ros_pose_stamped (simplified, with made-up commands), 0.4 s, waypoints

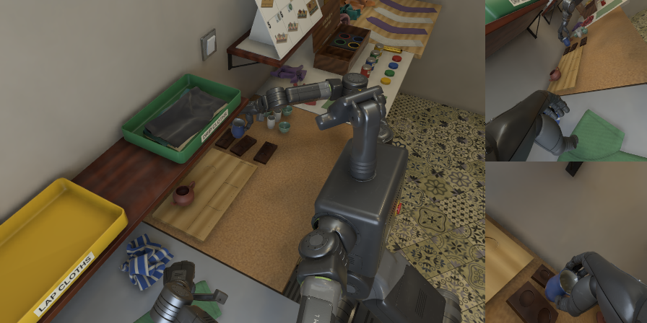R 582 -276 100, 23 2 -97, 97 10 23, 45, tips 15 19 124, 21 79 125, 4 79 125, -12 74 122, -28 75 110. L 349 393 124, 6 -8 -99, -56 82 -10, 46, tips 15 -16 124, 21 -77 125, 4 -78 125, -13 -78 122, -28 -80 109. Base. Camera 13 690 1047, 35 -60 -72, -87 -49 0
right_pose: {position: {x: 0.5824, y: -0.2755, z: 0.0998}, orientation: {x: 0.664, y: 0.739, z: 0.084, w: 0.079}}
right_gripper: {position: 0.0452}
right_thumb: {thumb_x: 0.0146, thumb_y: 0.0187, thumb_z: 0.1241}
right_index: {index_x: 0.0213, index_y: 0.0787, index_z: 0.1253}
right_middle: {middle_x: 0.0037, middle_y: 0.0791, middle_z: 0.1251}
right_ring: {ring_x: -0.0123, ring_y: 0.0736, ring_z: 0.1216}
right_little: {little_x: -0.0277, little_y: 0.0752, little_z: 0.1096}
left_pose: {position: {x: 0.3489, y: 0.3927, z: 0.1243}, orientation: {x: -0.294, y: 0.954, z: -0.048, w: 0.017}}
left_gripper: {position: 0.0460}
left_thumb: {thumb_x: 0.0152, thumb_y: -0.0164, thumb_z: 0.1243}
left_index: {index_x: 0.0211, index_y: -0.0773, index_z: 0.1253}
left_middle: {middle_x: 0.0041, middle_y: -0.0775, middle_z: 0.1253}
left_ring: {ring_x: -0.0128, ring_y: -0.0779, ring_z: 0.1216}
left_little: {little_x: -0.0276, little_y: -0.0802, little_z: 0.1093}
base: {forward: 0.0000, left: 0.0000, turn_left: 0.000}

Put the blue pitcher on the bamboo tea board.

right_pose: {position: {x: 0.5838, y: -0.2149, z: 0.0967}, orientation: {x: 0.600, y: 0.793, z: 0.083, w: 0.066}}
right_gripper: {position: 0.0304}
right_thumb: {thumb_x: 0.0165, thumb_y: 0.0322, thumb_z: 0.1221}
right_index: {index_x: 0.0210, index_y: 0.0699, index_z: 0.1242}
right_middle: {middle_x: 0.0038, middle_y: 0.0761, middle_z: 0.1245}
right_ring: {ring_x: -0.0123, ring_y: 0.0737, ring_z: 0.1217}
right_little: {little_x: -0.0276, little_y: 0.0751, little_z: 0.1096}
left_pose: {position: {x: 0.3485, y: 0.3927, z: 0.1244}, orientation: {x: -0.299, y: 0.953, z: -0.048, w: 0.017}}
left_gripper: {position: 0.0463}
left_thumb: {thumb_x: 0.0154, thumb_y: -0.0168, thumb_z: 0.1243}
left_index: {index_x: 0.0211, index_y: -0.0770, index_z: 0.1253}
left_middle: {middle_x: 0.0041, middle_y: -0.0771, middle_z: 0.1252}
left_ring: {ring_x: -0.0128, ring_y: -0.0775, ring_z: 0.1216}
left_little: {little_x: -0.0275, little_y: -0.0802, little_z: 0.1093}
base: {forward: -0.0004, left: 0.0005, turn_left: 0.000}
